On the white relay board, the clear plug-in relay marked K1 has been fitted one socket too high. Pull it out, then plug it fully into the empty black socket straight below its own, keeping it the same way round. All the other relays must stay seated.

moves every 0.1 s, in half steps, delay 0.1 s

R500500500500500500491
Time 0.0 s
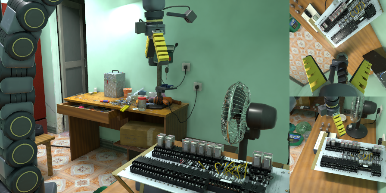C511 R506509406506599509522507403088e465466377

R500514509496506498500
R502536523494518495482
R505558542492530489500
R504576557490538484489
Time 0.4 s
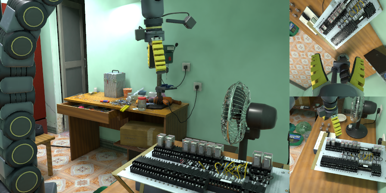C511 R507517412510599503510502400071e464467382

R505586564489540481500
R504590566491540482488
R506588567492538481500
R506588567494538480492
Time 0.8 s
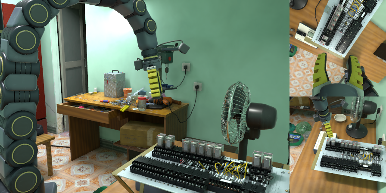C511 R508536426523597490479495402052e462473402

R504592562495536478500
R504594557495536478500
R503584546498530481500
R502566528499522484500
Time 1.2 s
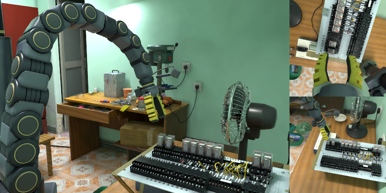C511 R509554437533592479456496410046e461483419

R502544514501514489500
R500522504500506496500
R500508500
R500502500500500500500
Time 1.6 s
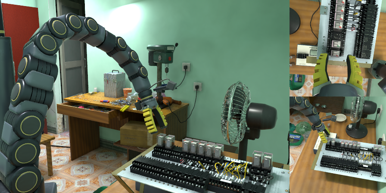C511 R510562440537590476448498415046e459490428

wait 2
R506508501
R513518500
R513528500503502499500
R509534500
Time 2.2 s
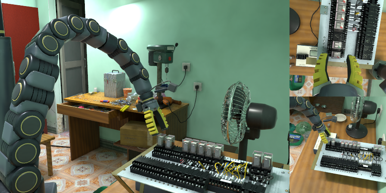C511 R512564440537590476448499415046e462493429

R503530499
R500522500
R500514500
R500510500
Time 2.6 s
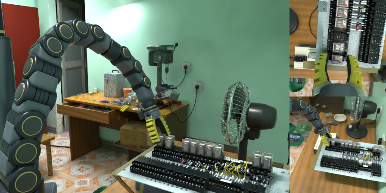C511 R512570440537590477447499415046e463496431

hold
hold
R500498500500500500460
R500500500500500500460
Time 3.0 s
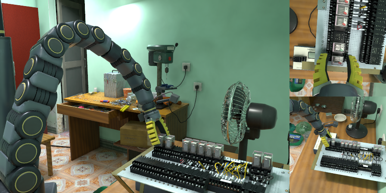C511 R512571440537590477447500415046e463496431

R500500500500500500460
hold
hold
hold
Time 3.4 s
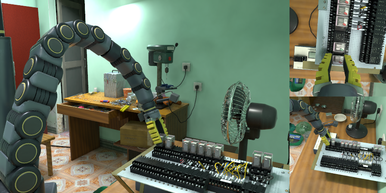C511 R512571441537590477447500415024e463496431

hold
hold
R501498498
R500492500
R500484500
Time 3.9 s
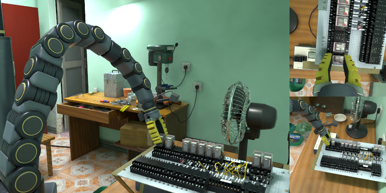C511 R512571441536590477447499415024e463496431

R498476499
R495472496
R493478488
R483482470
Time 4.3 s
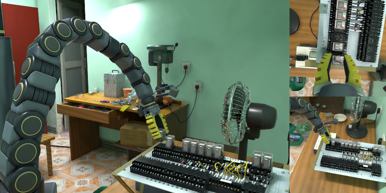C511 R512566440537590477447500415026e462493429

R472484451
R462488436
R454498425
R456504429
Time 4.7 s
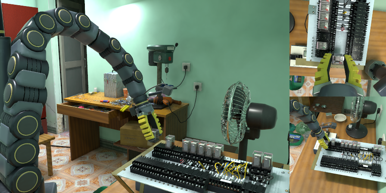C511 R505564428537590477447500415026e456489422

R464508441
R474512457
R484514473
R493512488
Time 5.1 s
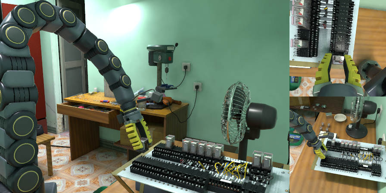C511 R497566416537590477447500415024e448487413

R497510496
hold
R500502500
hold
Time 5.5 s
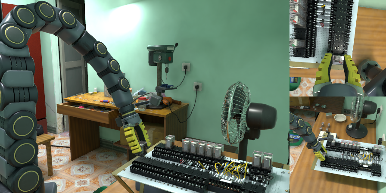C511 R497568416537590477447500415024e448488414

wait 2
R500504500
R497508501
R497512501
R500514500
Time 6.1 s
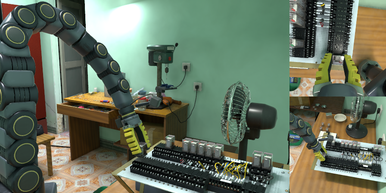C511 R497569416536590477447499415024e448488414

hold
R500502500
hold
hold
R500502500
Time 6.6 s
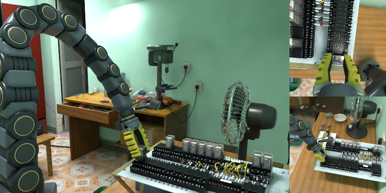C511 R497571416537590477447500415024e449489415

R500504500
R500506500
hold
hold
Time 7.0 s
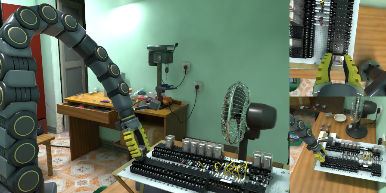C511 R497571416537590477447499415024e449489416

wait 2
R499504502
hold
R503506499
R501504498
hold
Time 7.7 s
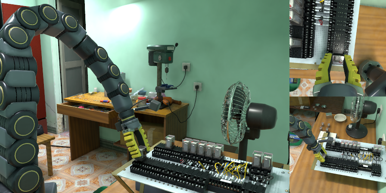C511 R497571416537590477447500415024e449490416

R498506499
hold
R498508499
R500508500
hold
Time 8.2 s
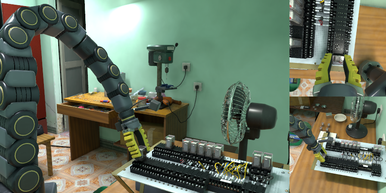C511 R497571416537590477448500415024e449490416

R500506500499502502500
R500500500500500500500
hold
hold
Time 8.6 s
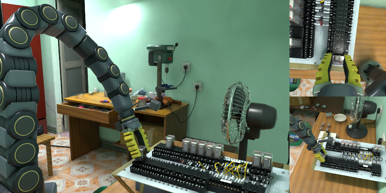C511 R497571416537590477447500415024e449490416

hold
hold
R500498500
R500496500
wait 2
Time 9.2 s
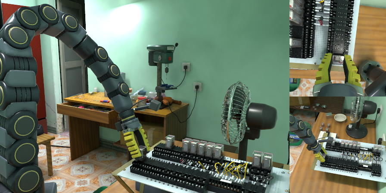C511 R497571416537590477447499415024e449490416

R500500500
hold
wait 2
R500500500500500500526
hold
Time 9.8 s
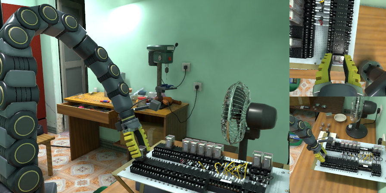C511 R497571416537590477447499415024e449490416

hold
hold
R500494500500500500512
R500478500
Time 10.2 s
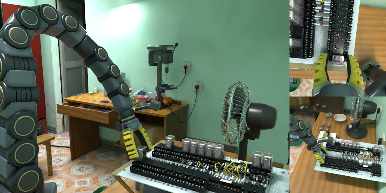C511 R497571416537590477447499415046e449490416

R504460502500500500525
R508442506
R513432510500500500513
R521430517
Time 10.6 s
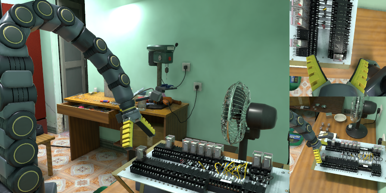C511 R498561417537590477447500415086e447483411

R524438516
R522454515
R517472510
R508486506
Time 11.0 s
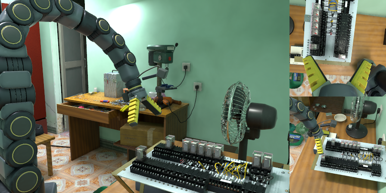C511 R502549420537590477447500415088e450479409

hold
R500500500
hold
hold
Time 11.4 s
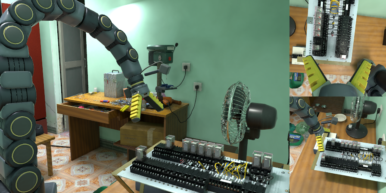C511 R503548420537590477448500415088e450479409

hold
hold
hold
hold
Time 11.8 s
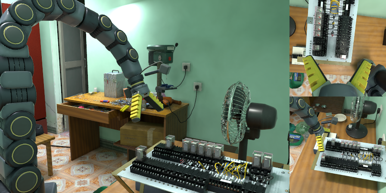C511 R503548420537590477448500415088e450479409

hold
hold
hold
hold
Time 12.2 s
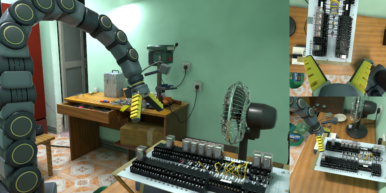C511 R503548420537590477448500415088e450479409

done
